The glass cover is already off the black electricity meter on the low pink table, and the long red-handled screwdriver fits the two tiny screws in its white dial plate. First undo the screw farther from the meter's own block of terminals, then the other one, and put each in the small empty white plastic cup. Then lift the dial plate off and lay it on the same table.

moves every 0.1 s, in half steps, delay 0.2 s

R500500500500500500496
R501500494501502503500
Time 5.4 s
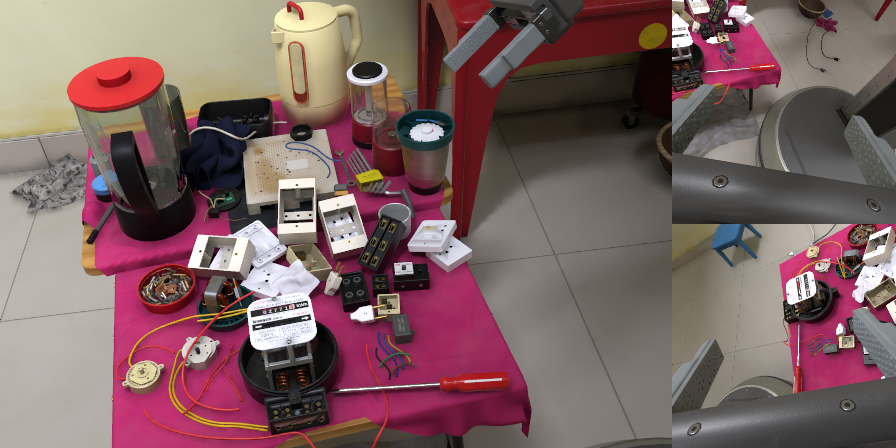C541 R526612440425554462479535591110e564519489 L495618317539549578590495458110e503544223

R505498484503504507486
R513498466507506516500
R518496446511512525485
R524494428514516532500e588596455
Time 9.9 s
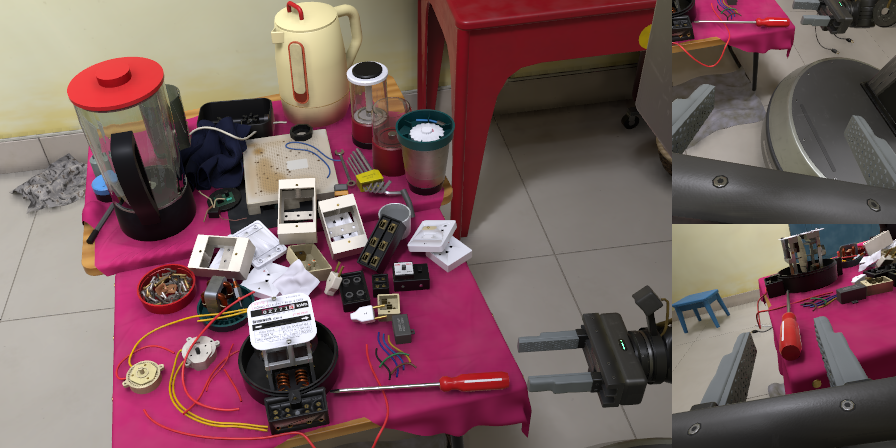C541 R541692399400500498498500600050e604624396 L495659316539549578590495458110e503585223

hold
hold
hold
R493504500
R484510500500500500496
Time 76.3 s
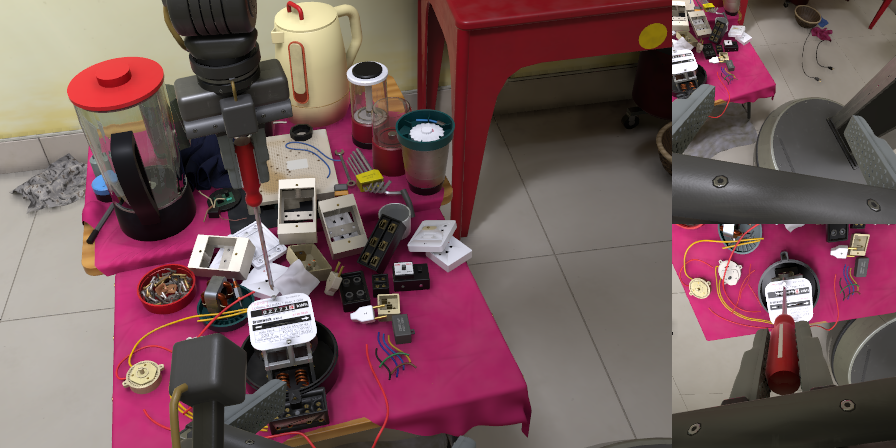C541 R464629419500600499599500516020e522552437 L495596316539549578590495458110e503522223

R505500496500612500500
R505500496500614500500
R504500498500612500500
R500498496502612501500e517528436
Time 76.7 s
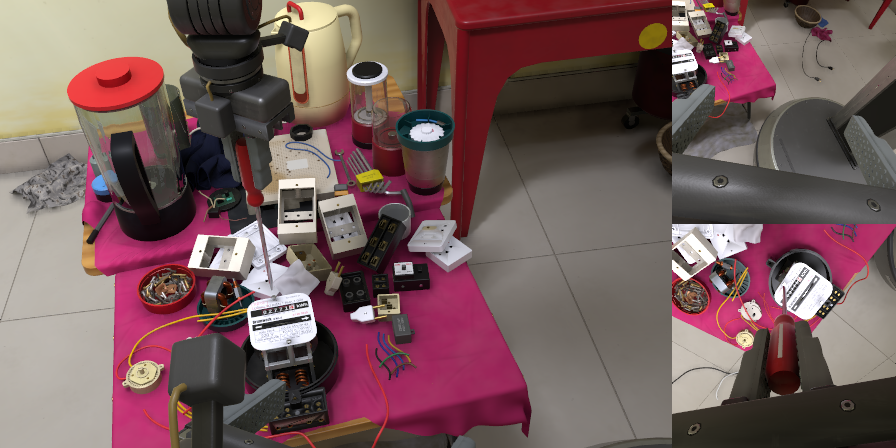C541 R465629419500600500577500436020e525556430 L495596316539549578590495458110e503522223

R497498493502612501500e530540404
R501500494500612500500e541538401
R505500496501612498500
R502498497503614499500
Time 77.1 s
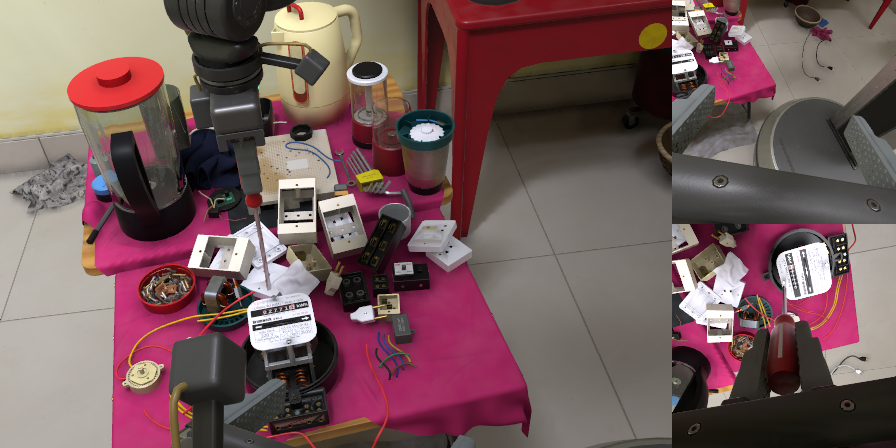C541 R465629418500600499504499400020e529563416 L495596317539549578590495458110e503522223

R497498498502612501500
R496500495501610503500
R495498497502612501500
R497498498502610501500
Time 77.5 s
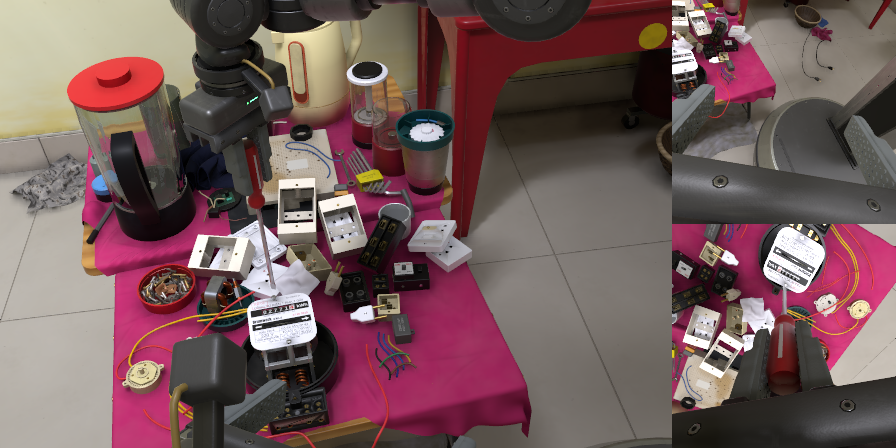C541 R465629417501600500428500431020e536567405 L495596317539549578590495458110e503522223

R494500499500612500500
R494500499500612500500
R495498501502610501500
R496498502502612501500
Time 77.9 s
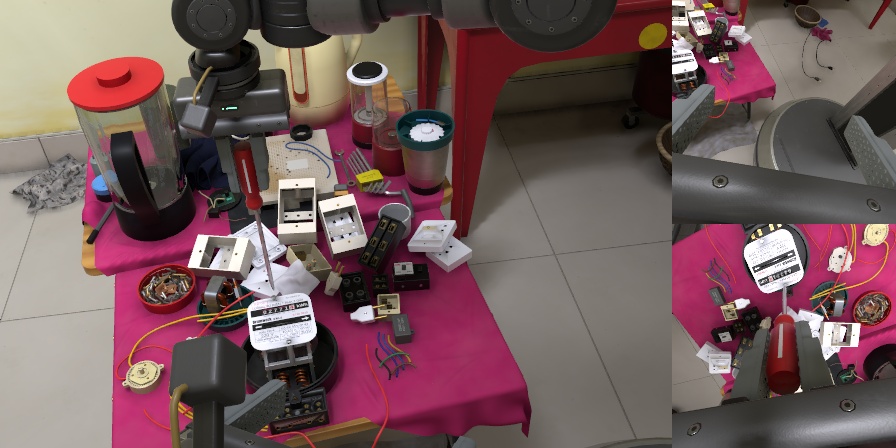C541 R464629417501600499400501508020e539568402 L495596316539549578590495458110e503522223

R497500505502614501500
R498500503500612500500
R497500505500608500500
R498498503500600500500
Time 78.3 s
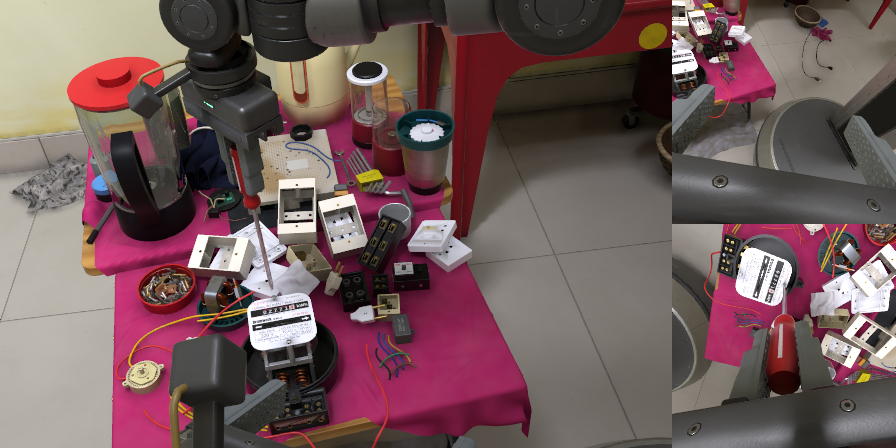C541 R463629417500600500440500580020e539568401 L495596316539549578590495458110e503522223

R500498504502586501500
R501500503501560498500
R501500503501536498500
R500498500500518500500
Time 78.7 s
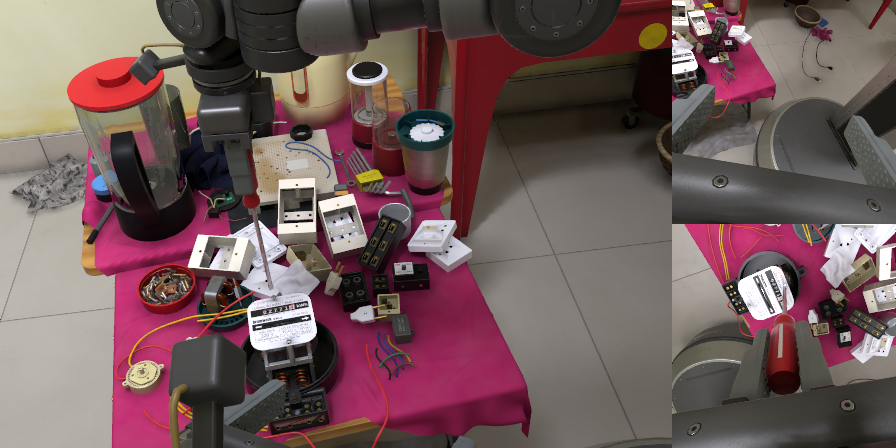C541 R463629418500600500505500600020e537567400 L495596316539549578590495458110e503522223

hold
hold
hold
R500506500500496500500
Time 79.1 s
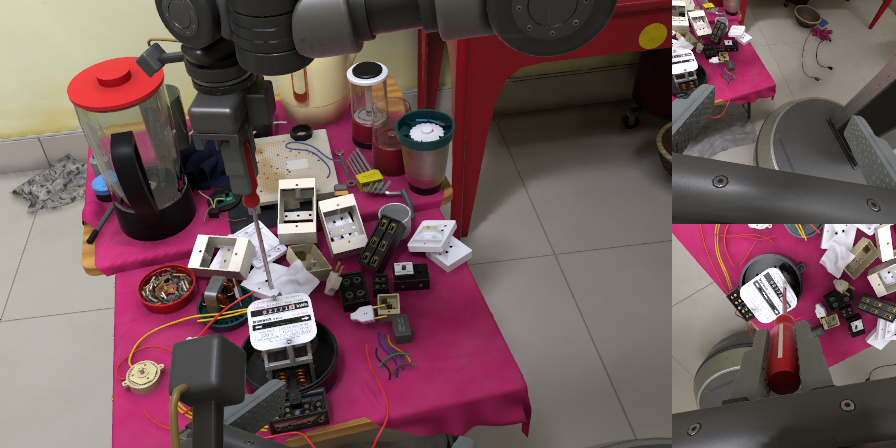C541 R463629418500600500517500599020e537567400 L495596316539549578590495458110e503522223

R500514500500492500500
R500514500
R500510500
R500508500
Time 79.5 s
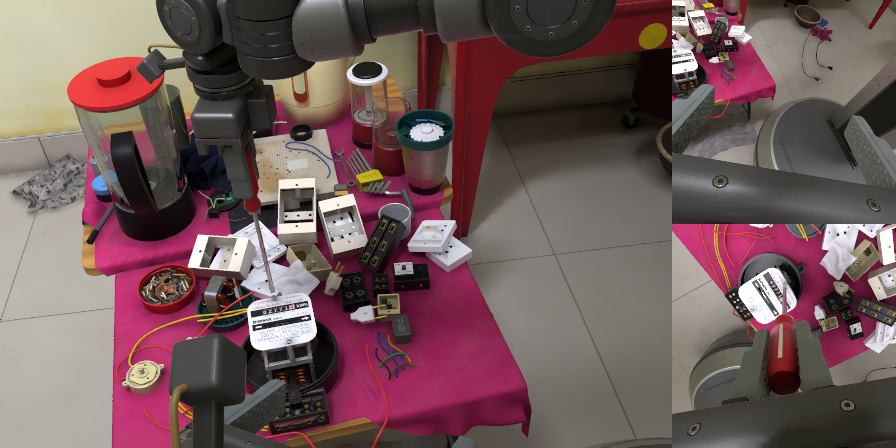C541 R463631418500600500514500599020e536567400 L495596316539549578590495458110e503522223

R500508500
hold
hold
hold
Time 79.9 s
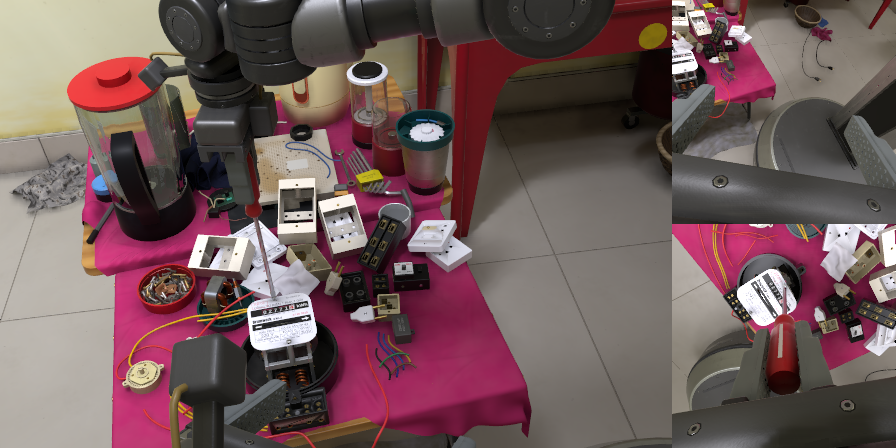C541 R463632418500600500513500599020e536567399 L495596316539549578590495458110e503522223

hold
R501500498500452500500
R500500496500402500500
R502500497500386500500
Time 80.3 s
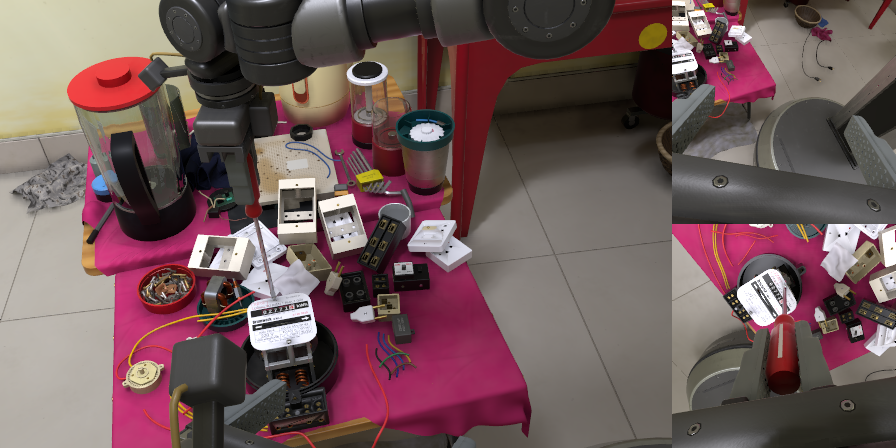C541 R463632418500600500509500600020e536567399 L495596316539549578590495458110e503522223

R502500497500384500500
R502500497500384500500
R504500498500386500500
R505500499500382500500
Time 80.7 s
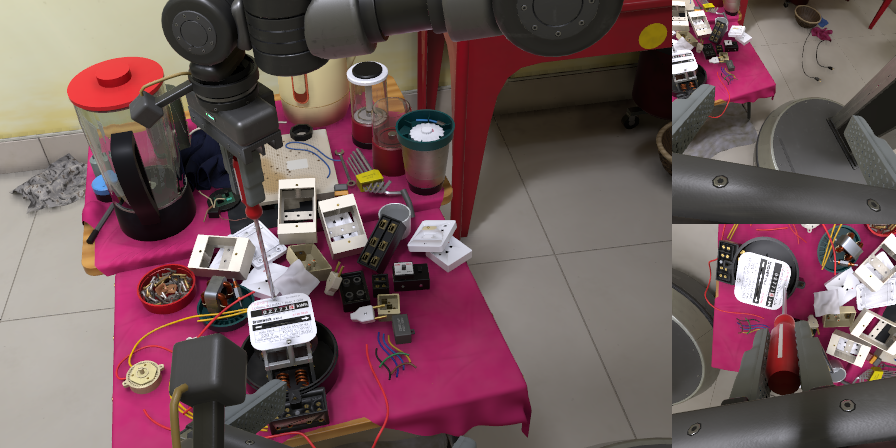C541 R463632417500600500431500572020e538568401 L495596316539549578590495458110e503522223

R505500499500384500500
R504500500500384500500
R504500500500384500500
R505500503500384500500e488494523
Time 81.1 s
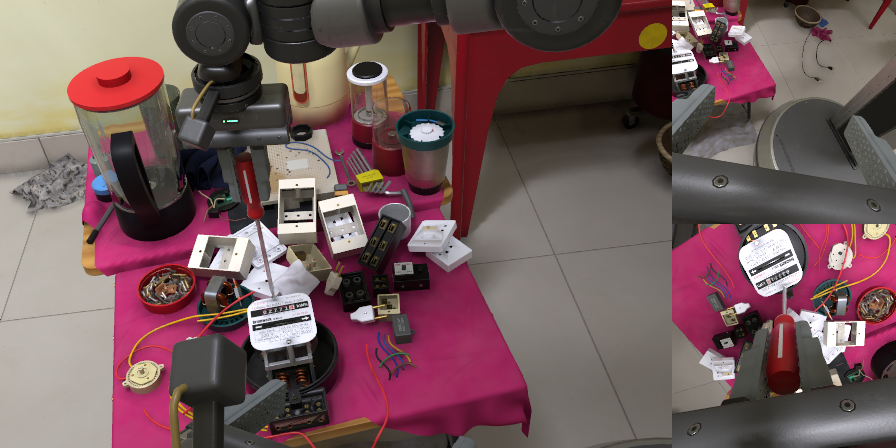C541 R464632417500600500400500493020e540568403 L495596316539549578590495458110e503522223

R505500503500384500500
R504500505500382500500
R502500504501382498500
R500500504501384498500
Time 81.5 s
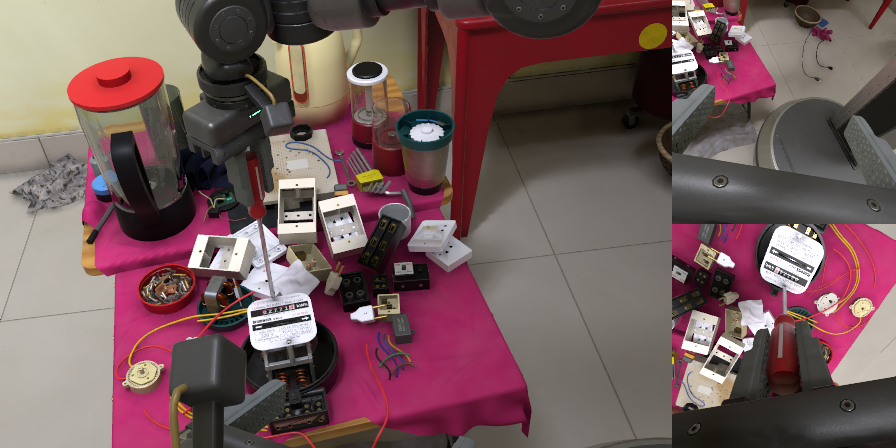C541 R465632417499600500441500419020e538567407 L495596316539549578590495458110e503522223

R500500504500386500500
R499500506500384500500
R499500506500382500500
R497500505500384500500
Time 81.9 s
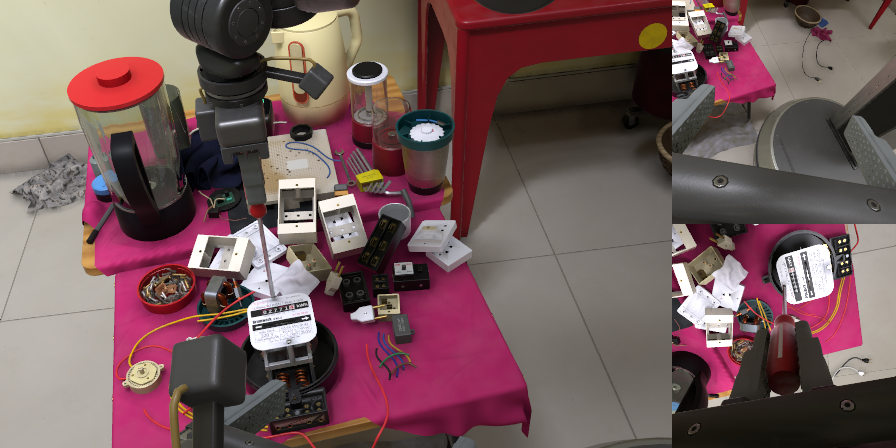C541 R465632418500600500524500403020e534564415 L495596316539549578590495458110e503522223

R496500502500382500500
R496500502500384500500
R496500502500386500500
R495500501500384500500
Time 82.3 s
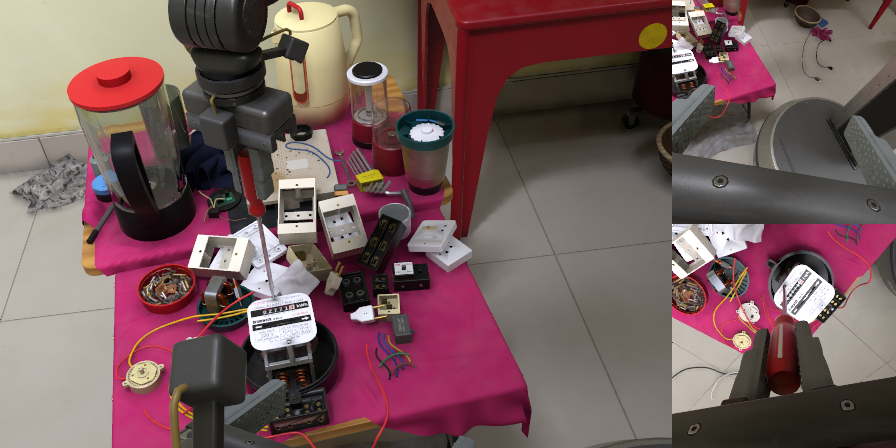C541 R465632419500600500590500457020e528559427 L495596316539549578590495458110e503522223

R496500500500384500500
R496500500500384500500
R497500498500384500500
R495500497501386498500e478478517
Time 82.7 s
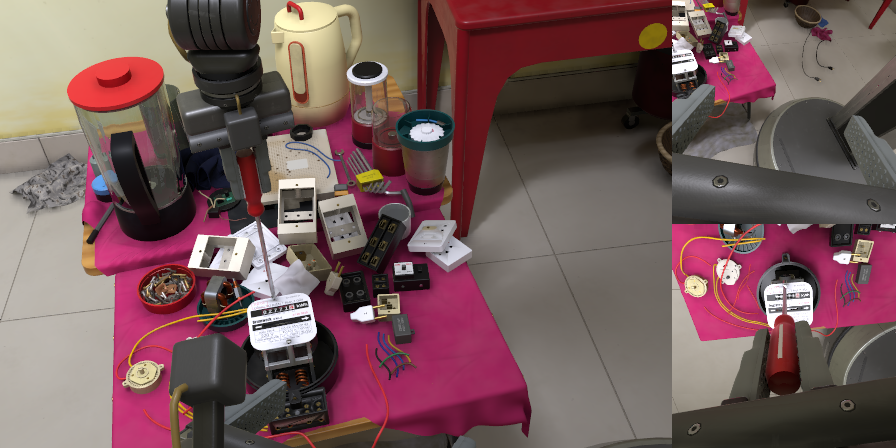C541 R464632419500600500591500542020e523552436 L495596316539549578590495458110e503522223

R496500495500388500500
R498500496500412500500
R499500497500446500500
R500498500500474500500
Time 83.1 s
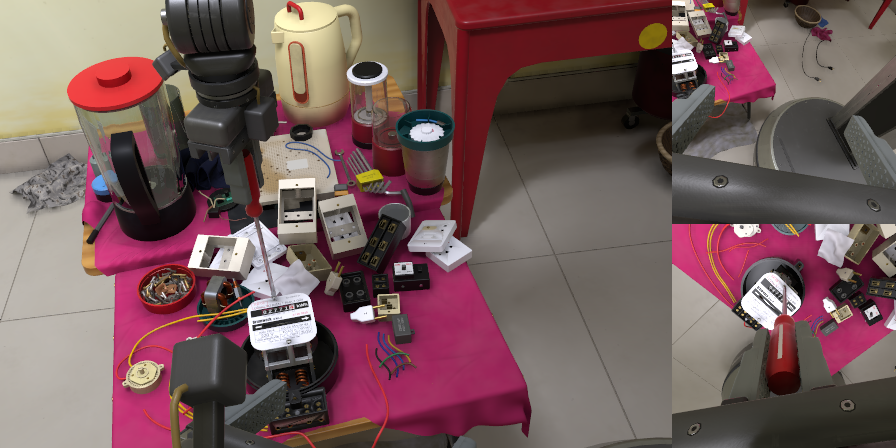C541 R463632419500600500530500595020e518547441 L495596316539549578590495458110e503522223

R500496500
R500492500
R498486499500508500500
R499486502500546500500
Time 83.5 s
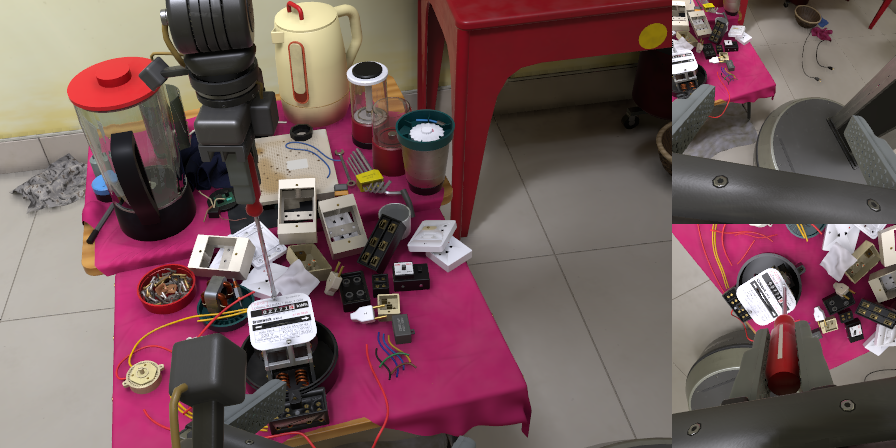C541 R463632418500600500513500599020e517546442 L495596317539549578590495458110e503522223

R501488503500590500500
R503492502500610500500e519524481
R505494503500612500500e521526477
R505496503500614500500
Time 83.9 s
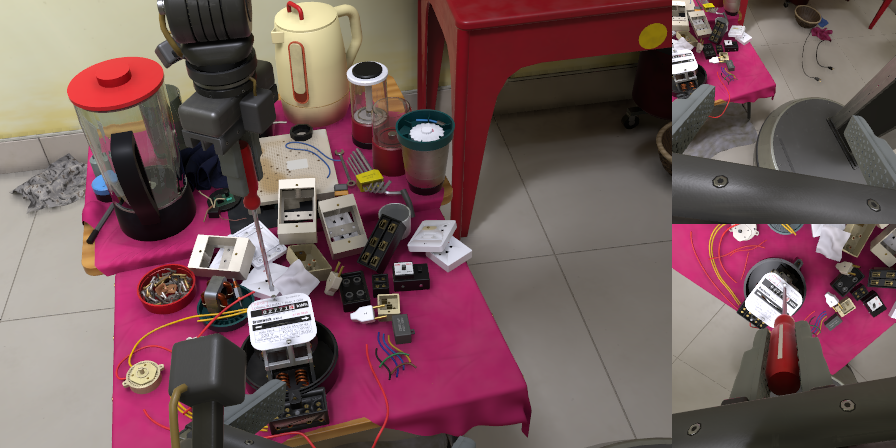C541 R463629419500600500554500584020e518547442 L495596316539549578590495458110e503522223

R505496503501612498500
R504498500501612498500
R504498500500612500500e517524468
R505500499502614501500
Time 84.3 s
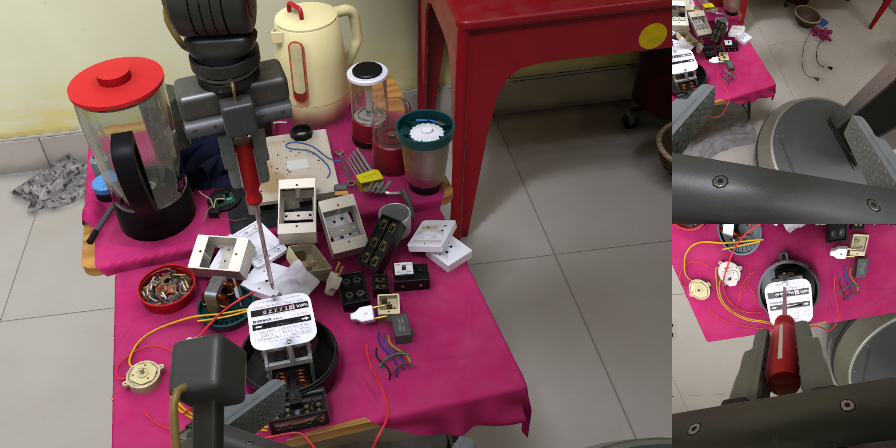C541 R464629419500600500599500515020e522552437 L495596316539549578590495458110e503522223

R507500497502614501500
R503500495500612500500
R503500495500612500500
R500498496500612500500e517530433
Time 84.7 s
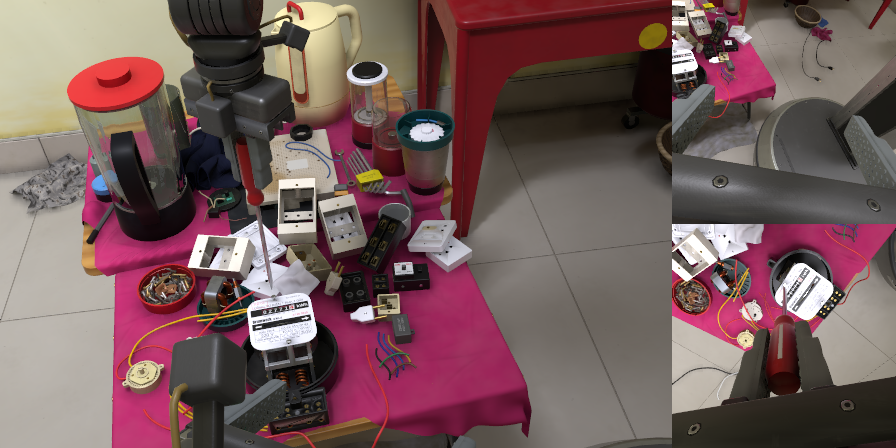C541 R465629419500600500577500436020e526557430 L495596316539549578590495458110e503522223

R499498495500612500500e530540404
R503500495500612500500
R505500496503612499500
R499500497503614499500
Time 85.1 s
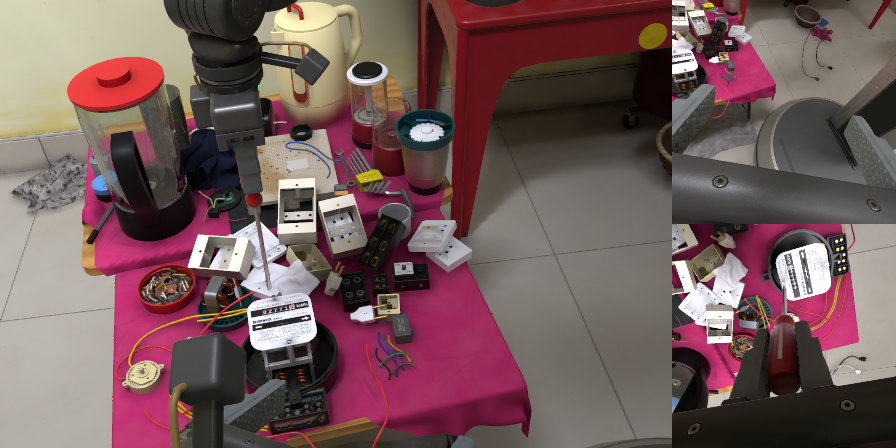C541 R465629418500600499504499400020e529563416 L495596317539549578590495458110e503522223

R495498497502612501500
R496498495501612503500
R496498495501612503500
R497500498500610500500
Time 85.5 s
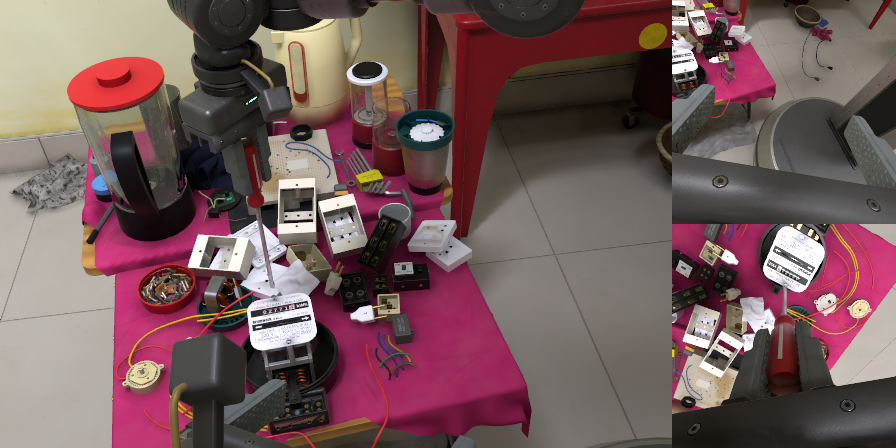C541 R465629417501600500427500431020e535566406 L495596317539549578590495458110e503522223

R496500500500612500500
R495500501502612501500
R495498501502612501500
R496498502500610500500
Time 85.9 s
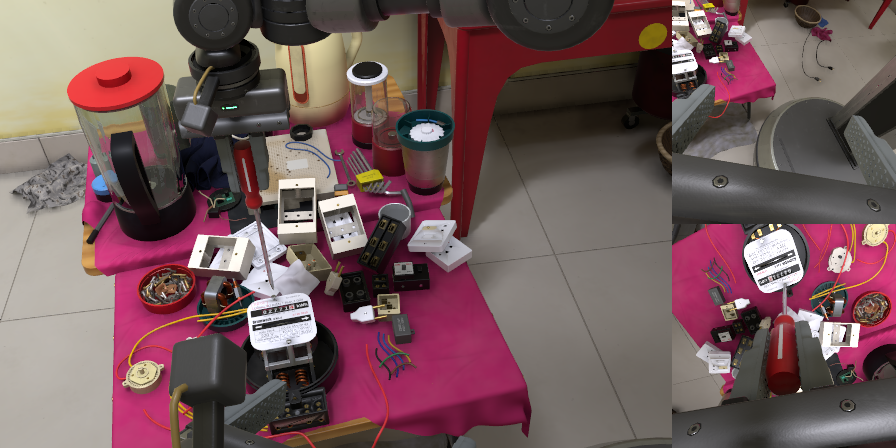C541 R464629417500600500400500508020e539568403 L495596316539549578590495458110e503522223

R496498502500610500500
R498500503502610501500
R497500505502612501500
R499500506500600500500
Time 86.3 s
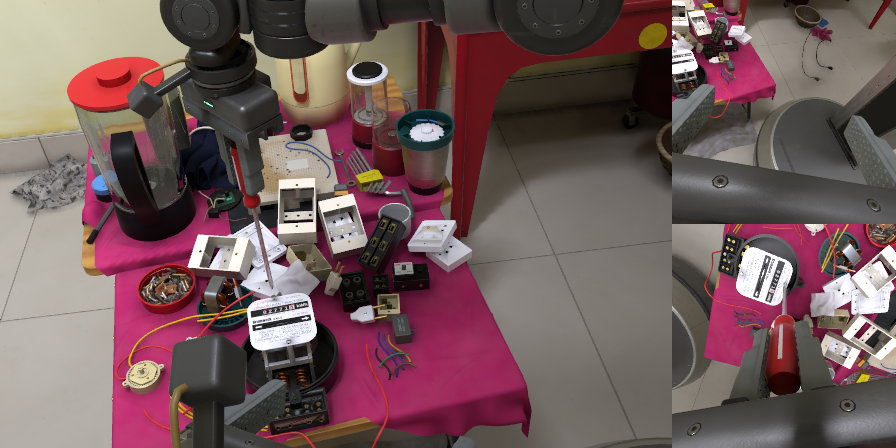C541 R463629417500600500440500580020e539568401 L495596316539549578590495458110e503522223

R500498504500586500500
R499498502501560498500
R499498502501536498500
R502500501500518500500
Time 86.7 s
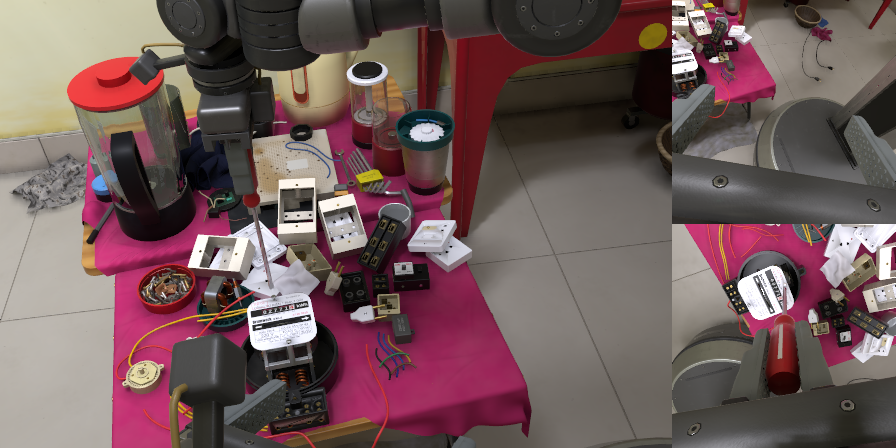C541 R463629418500600500505500600020e538567400 L495596316539549578590495458110e503522223

R502500501
hold
hold
R499506497500476500500
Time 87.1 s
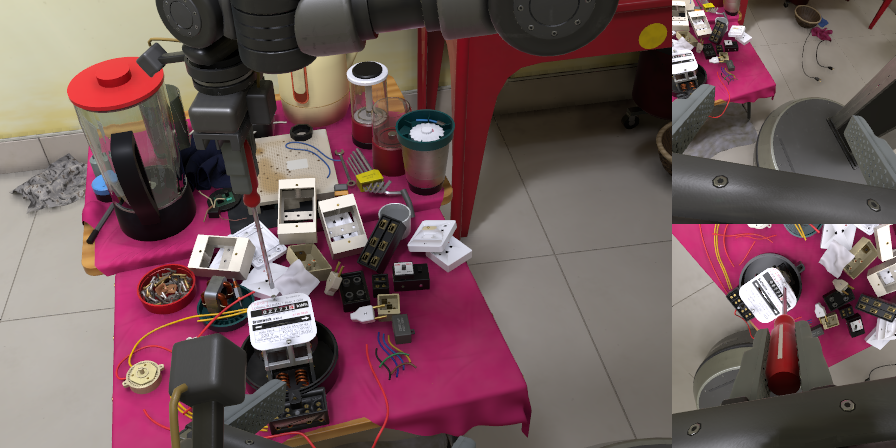C541 R463629418500600500517500599020e537567400 L495596316539549578590495458110e503522223

R499512497500458500500
R499514497500470500500
R500510500
R500508500
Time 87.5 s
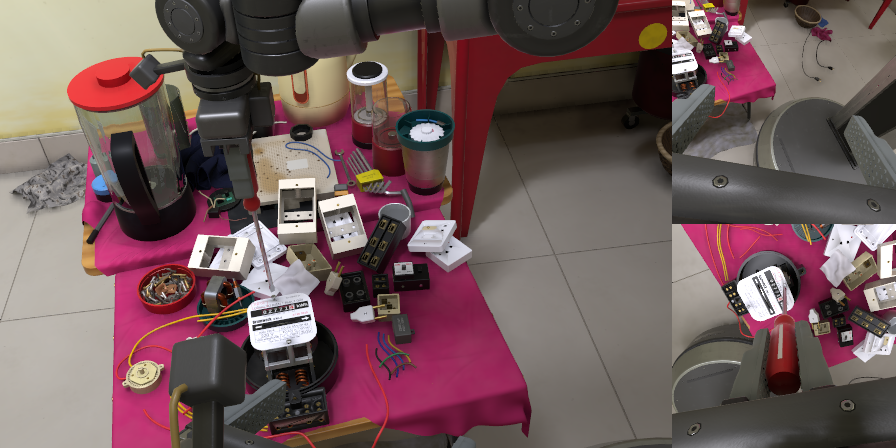C541 R463630418500600500499500600020e537567400 L495596316539549578590495458110e503522223

R500508500
hold
hold
hold
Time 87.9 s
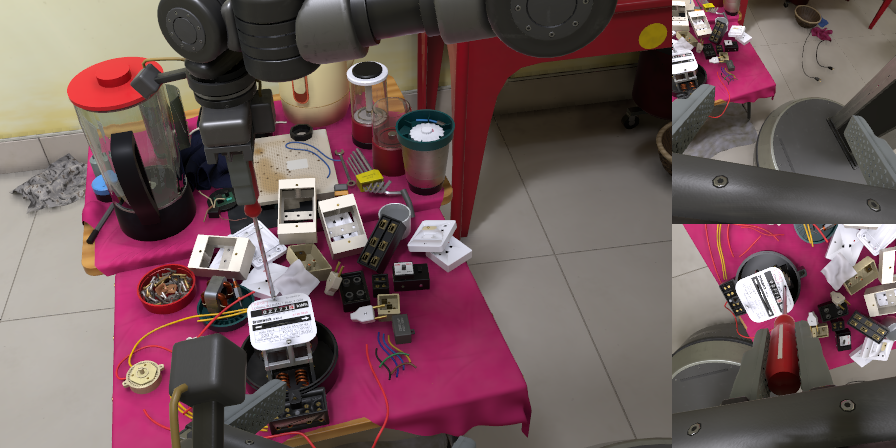C541 R463632418500600500497500600020e537567400 L495596316539549578590495458110e503522223

hold
R502500497500452500500
R502502497500406500500
R502500497500388500500
R502500497500388500500
R504500498500388500500
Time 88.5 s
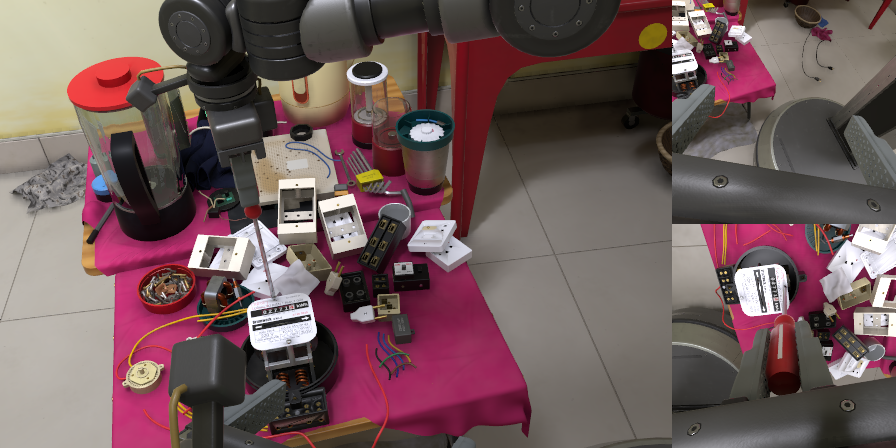C541 R463633417500600500463500593020e538567400 L495596316539549578590495458110e503522223

R505500499498388499500
R505500499498386499500
R505500499500388500500
R505500499500388500500
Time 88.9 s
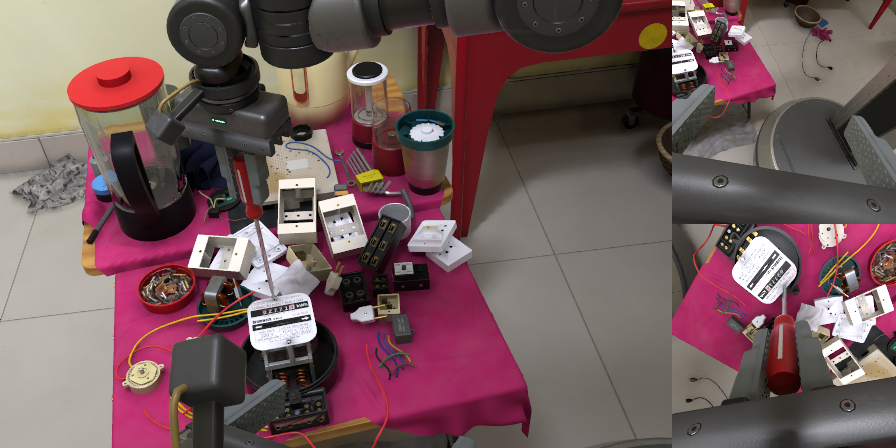C541 R464633417500600500406500534020e539568402 L495596316539549578590495458110e503522223

R506500501500388500500
R505500503498388499500
R504500505498388499500
R502500504500388500500e480490533
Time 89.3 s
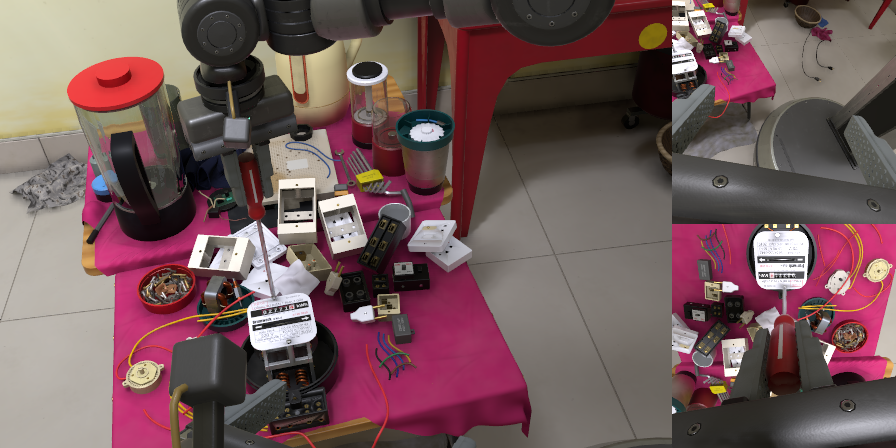C541 R465633417500600501412500452020e539567405 L495596316539549578590495458110e503522223

R500500504500390500500
R500500504500390500500
R500500504500388500500
R499500506500386500500
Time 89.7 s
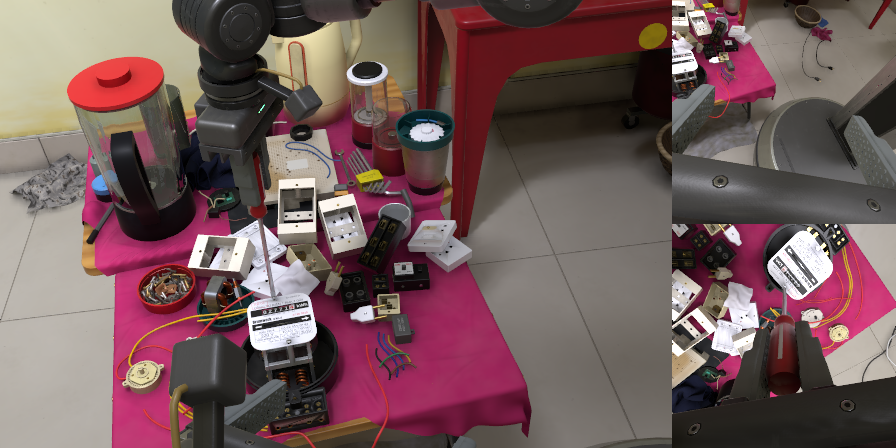C541 R465633418500600500478500403020e535566412 L495596316539549578590495458110e503522223

R499500506501388498500
R497500505500388500500
R495500504500388500500
R496500502500388500500
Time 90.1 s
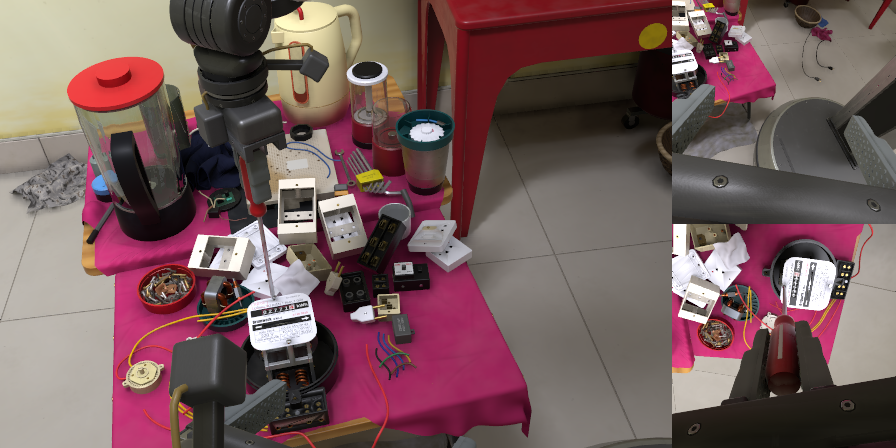C541 R465633419500600500558500419020e530561422 L495596316539549578590495458110e503522223

R495500501500388500500
R495500501500388500500
R494500499500386500500e479476527
R496498500500386500500
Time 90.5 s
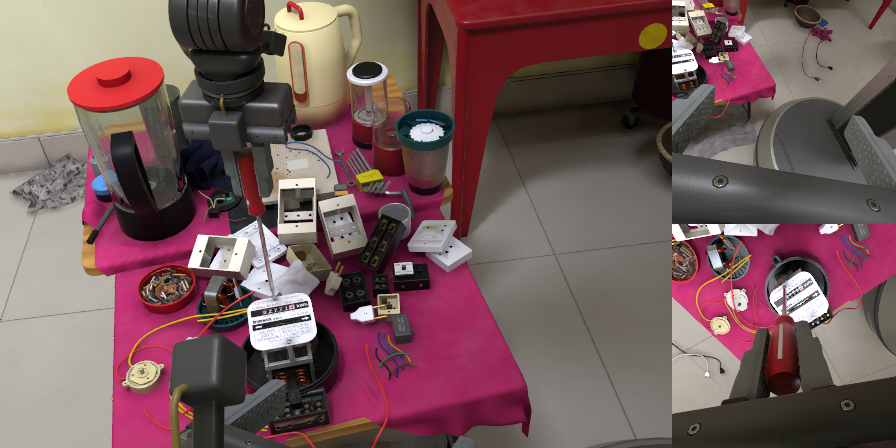C541 R464633419500600500599500489020e525555433 L495596316539549578590495458110e503522223

R497498498500388500500
R495500497500388500500
R496500495500392500500
R498498496500418500500e488488509
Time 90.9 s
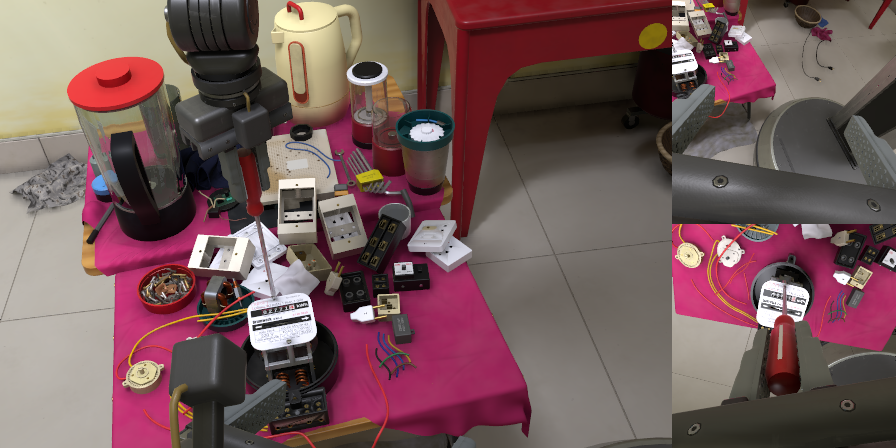C541 R463633419500600500574500568020e521550439 L495596316539549578590495458110e503522223

R499498497500446500500
R501498498500474500500
R500496500500492500500
R500492500
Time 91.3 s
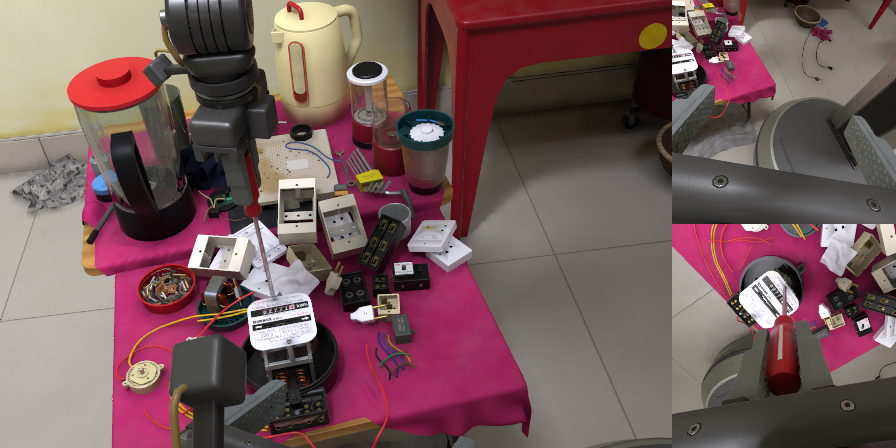C541 R463633418500600500520500598020e518546442 L495596317539549578590495458110e503522223

R500488500500508500500
R501486503500548500500
R502488504500588500500
R502492504500608500500
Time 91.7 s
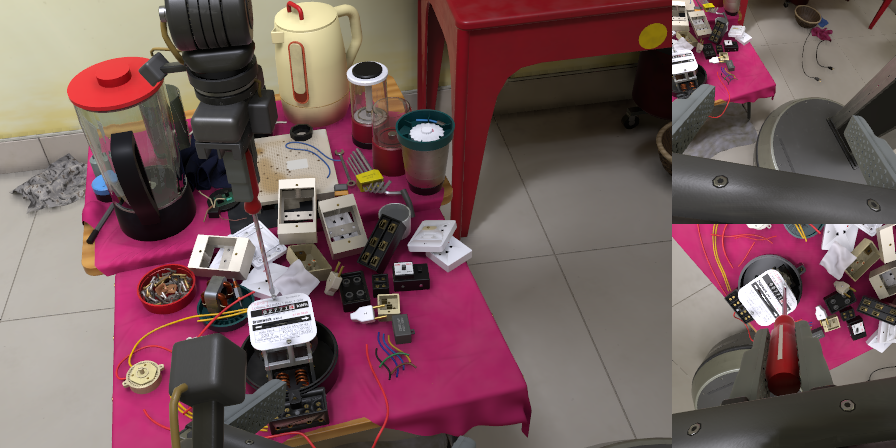C541 R463631418500600500519500598020e518546442 L495596316539549578590495458110e503522223

R502492504500610500500
R506496501500612500500e517524475
R506496501500612500500
R507498500500614500500
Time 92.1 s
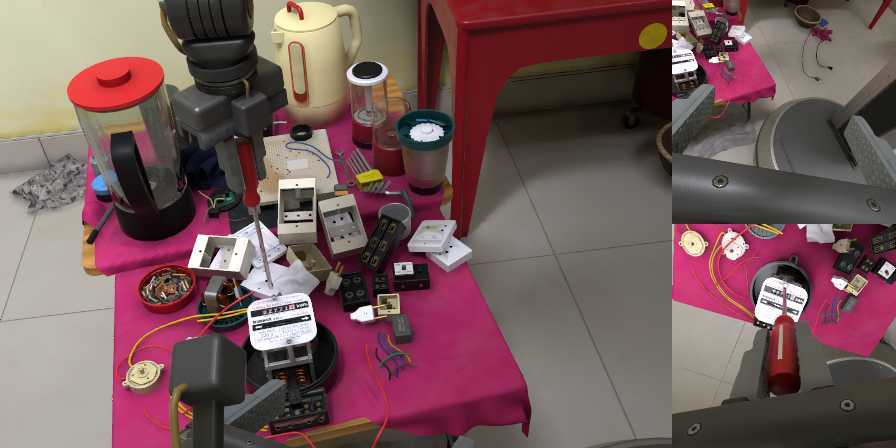C541 R463629419500600500580500560020e520549440 L495596316539549578590495458110e503522223

R504498500500612500500
R504500498501612498500e513524463
R504500498501612498500
R505500496500612500500
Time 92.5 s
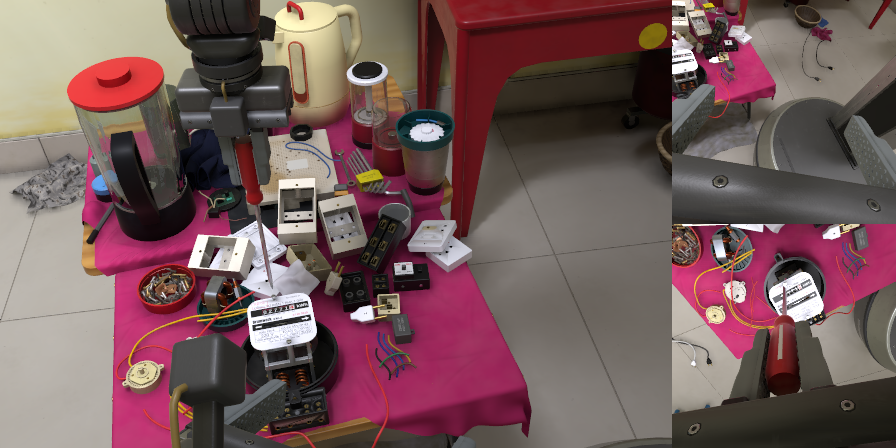C541 R465628419500600500598500481020e524554434 L495596316539549578590495458110e503522223

R505500496500612500500e516524454
R501498494500612500500e520532428
R499500495502610501500e530538406
R501500494502612501500
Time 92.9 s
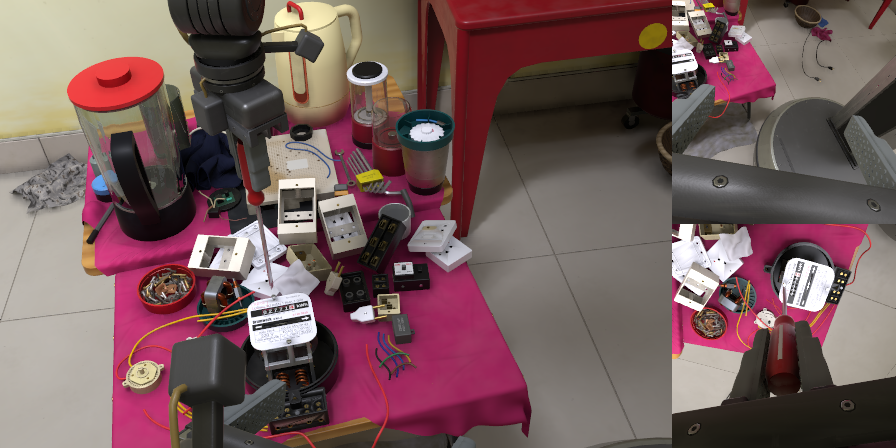C541 R465629419500600500552500414020e527559425 L495596316539549578590495458110e503522223

R503498495500612500500
R499498497500612500500
R497500498502612501500
R495500497502612501500
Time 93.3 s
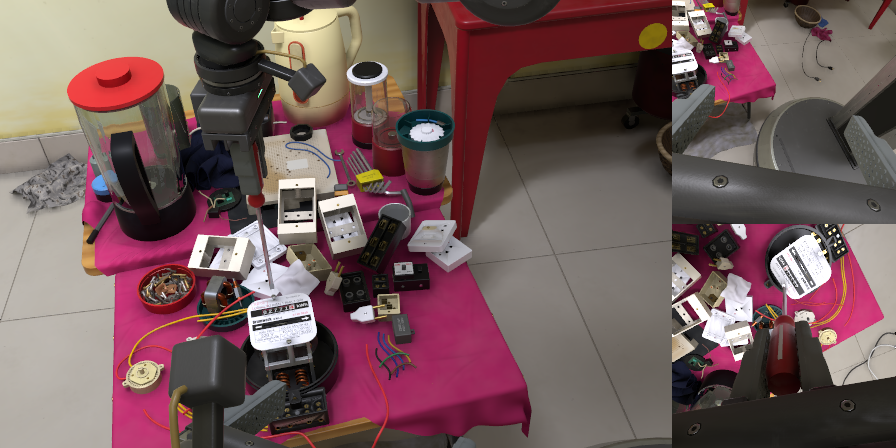C541 R466629417500600499471499404020e533565409 L495596316539549578590495458110e503522223

R494498494502612501500
R495498497500610500500
R496500500500610500500
R495500501502612501500
